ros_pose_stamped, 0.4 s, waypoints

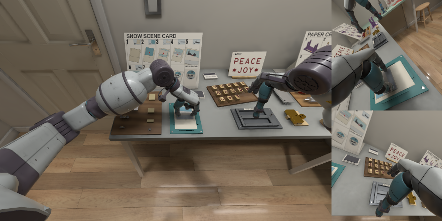R 680 -217 156, 0 0 -100, 100 0 0, 119, tips 21 -14 152, 30 130 154, 6 130 155. L 634 45 34, -1 0 -100, -31 95 1, 27, tips 21 -25 153, 22 -91 155, 9 -54 93. Base. Head 17 51. Camera 213 22 557, 61 18 -77, 29 -96 0
right_pose: {position: {x: 0.6799, y: -0.2166, z: 0.1563}, orientation: {x: 0.707, y: 0.707, z: 0.000, w: 0.000}}
right_gripper: {position: 0.1190}
right_thumb: {thumb_x: 0.0213, thumb_y: -0.0135, thumb_z: 0.1519}
right_index: {index_x: 0.0300, index_y: 0.1296, index_z: 0.1536}
right_middle: {middle_x: 0.0057, middle_y: 0.1302, middle_z: 0.1545}
left_pose: {position: {x: 0.6341, y: 0.0448, z: 0.0336}, orientation: {x: 0.158, y: -0.987, z: -0.002, w: 0.003}}
left_gripper: {position: 0.0275}
left_thumb: {thumb_x: 0.0214, thumb_y: -0.0246, thumb_z: 0.1535}
left_index: {index_x: 0.0221, index_y: -0.0908, index_z: 0.1545}
left_middle: {middle_x: 0.0086, middle_y: -0.0542, middle_z: 0.0932}
base: {forward: 0.0000, left: 0.0000, turn_left: 0.000}
head: {pan: 0.291, tilt: 0.882}

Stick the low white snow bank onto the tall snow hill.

right_pose: {position: {x: 0.6796, y: -0.2167, z: 0.1557}, orientation: {x: 0.707, y: 0.707, z: 0.000, w: 0.000}}
left_pose: {position: {x: 0.6341, y: 0.0448, z: 0.0276}, orientation: {x: 0.154, y: -0.988, z: 0.003, w: 0.005}}
left_thumb: {thumb_x: 0.0212, thumb_y: -0.0245, thumb_z: 0.1535}
left_index: {index_x: 0.0216, index_y: -0.0908, index_z: 0.1545}
left_middle: {middle_x: 0.0086, middle_y: -0.0547, middle_z: 0.0932}
base: {forward: -0.0001, left: -0.0001, turn_left: 0.000}
